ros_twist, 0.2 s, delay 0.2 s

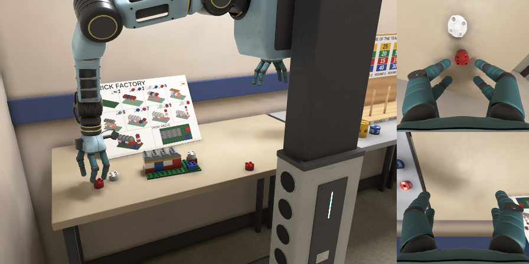R 367 -185 257, 0 0 -100, 0 100 0, 112, tips 19 -66 131, 19 66 131, -19 66 131, -19 -66 131. L 262 557 52, -3 8 -100, -94 -34 0, 42, tips 18 29 131, 19 -29 131, -19 -29 131, -19 29 131. Base. Camera -668 616 510, 85 -39 -35, -42 -91 -2

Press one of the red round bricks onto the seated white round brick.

right_twist: {linear: {x: 0.000, y: 0.000, z: 0.000}, angular: {x: 0.00, y: 0.00, z: 0.00}}
right_gripper: {position: 0.112}
right_thumb: {thumb_x: 0.000, thumb_y: 0.000, thumb_z: 0.000}
right_index: {index_x: 0.000, index_y: 0.000, index_z: 0.000}
right_middle: {middle_x: 0.000, middle_y: 0.000, middle_z: 0.000}
right_ring: {ring_x: 0.000, ring_y: 0.000, ring_z: 0.000}
left_twist: {linear: {x: 0.000, y: 0.000, z: 0.000}, angular: {x: 0.00, y: 0.00, z: 0.00}}
left_gripper: {position: 0.042}
left_thumb: {thumb_x: 0.000, thumb_y: 0.000, thumb_z: 0.000}
left_index: {index_x: 0.000, index_y: 0.000, index_z: 0.000}
left_middle: {middle_x: 0.000, middle_y: 0.000, middle_z: 0.000}
left_ring: {ring_x: 0.000, ring_y: 0.000, ring_z: 0.000}
cmd_vel: {linear: {x: 0.000, y: 0.000}, angular: {z: 0.00}}
